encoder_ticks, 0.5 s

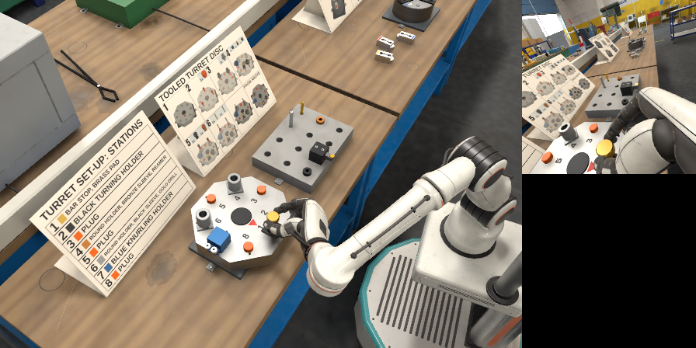R joints -57 27 80 -97 121 139, 582 335 151, 78 -13 -61, -17 -99 0, 13, tips 22 43 176, 22 91 178, 10 64 89, -14 61 80, -31 59 72. Torso joints 343. Base. Camera 329 1000 1223, 25 -57 -78, -92 -40 -1
1404,2354,2962,942,3421,3629,13,22,43,176,22,91,178,10,64,89,-14,61,80,-31,59,72,343,0,0,2048

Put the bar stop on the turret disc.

1404,2363,2984,960,3394,3670,0,26,73,166,27,61,167,10,64,89,-14,62,79,-30,59,72,344,0,0,2048
